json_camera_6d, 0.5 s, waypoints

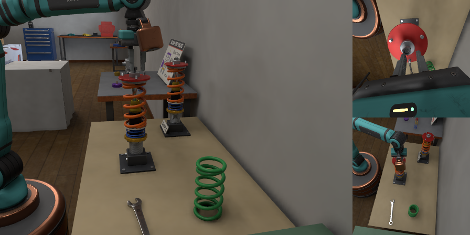R -133 -172 940, -2 94 33, 92 -11 38, 26. Camera 529, 3 -94 -33
{"arm": {"position": [-0.133, -0.172, 0.940], "rotation": [-0.398, -0.312, 0.863, 0.917, -0.110, 0.384], "gripper": 0.026}}

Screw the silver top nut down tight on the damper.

{"arm": {"position": [-0.150, -0.174, 0.944], "rotation": [-0.399, -0.310, 0.863, 0.917, -0.111, 0.384], "gripper": 0.026}}
